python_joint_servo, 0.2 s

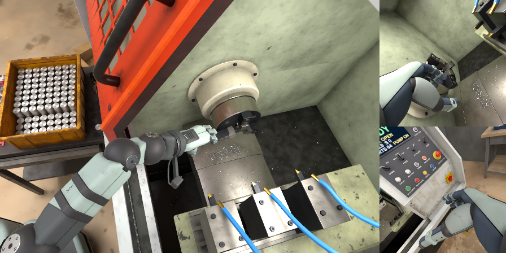R joints 152 44 97 120 68 -20 63, 378 -31 1227, 17 89 -43, 88 -33 -34, 81, tips 13 -10 103, 18 89 104, 3 90 105, -11 90 102. L joints 116 8 -96 74 -48 3 60, 486 677 1052, 18 29 -94, -45 -83 -34, 44, tips 13 -11 104, 18 -68 105, 3 -68 105, -10 -68 102. Torso joints 620. Camera 546 392 1689, -17 44 -88, 87 49 8
right.servo_j([2.650, 0.773, 1.699, 2.089, 1.181, -0.346, 1.092])
right.gripper.move(0.081)
right.move_thumb(0.013, -0.010, 0.103)
right.move_index(0.018, 0.089, 0.104)
right.move_middle(0.003, 0.090, 0.105)
right.move_ring(-0.011, 0.090, 0.102)
left.servo_j([2.029, 0.142, -1.676, 1.298, -0.840, 0.059, 1.040])
left.gripper.move(0.044)
left.move_thumb(0.013, -0.011, 0.104)
left.move_index(0.018, -0.068, 0.105)
left.move_middle(0.003, -0.068, 0.105)
left.move_ring(-0.010, -0.068, 0.102)
torso.move(0.620)

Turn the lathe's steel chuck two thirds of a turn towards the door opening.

right.servo_j([2.650, 0.774, 1.700, 2.089, 1.182, -0.347, 1.092])
left.servo_j([2.006, 0.223, -1.650, 1.141, -0.794, 0.013, 1.060])
left.move_thumb(0.012, -0.011, 0.104)
left.move_middle(0.003, -0.069, 0.105)
